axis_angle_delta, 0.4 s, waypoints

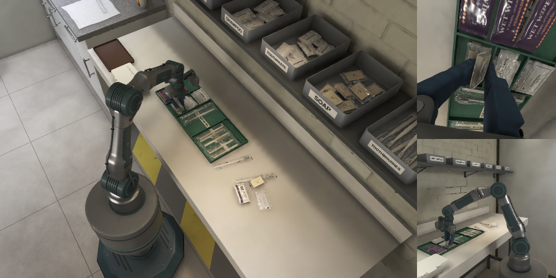R 490 255 28, 9 1 -100, 100 1 9, 17. Base. Camera -61 -843 1422, 32 49 -81, 84 -55 0

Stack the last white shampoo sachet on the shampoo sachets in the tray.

position: 0.0 0.0 0.0; rotation: 0.03 0.98 0.18 1.8; gripper: 5.0
